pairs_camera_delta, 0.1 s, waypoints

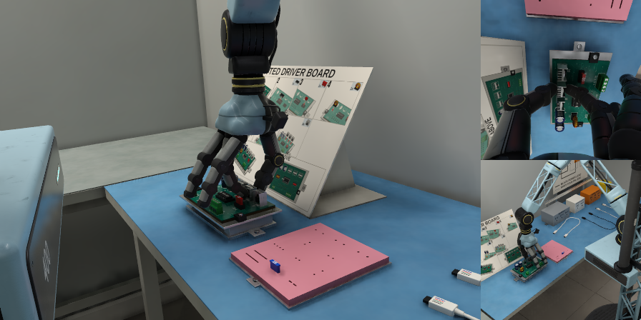R 19 50 778, 3 97 25, -87 15 -47, 11, tips 0 -18 176, 30 110 167, 0 17 178, -30 111 167. Camera 1098, -7 -96 -27

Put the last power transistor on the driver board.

position x=+0 y=+1 z=+0 rotation rx=-0.1 ry=+0.1 rz=-0.5 grip=+6 thumb thumb_x=+0 thumb_y=-3 thumb_z=+0 index index_x=+0 index_y=+1 index_z=+0 middle middle_x=+0 middle_y=+3 middle_z=+0 ring ring_x=+0 ring_y=+0 ring_z=+0
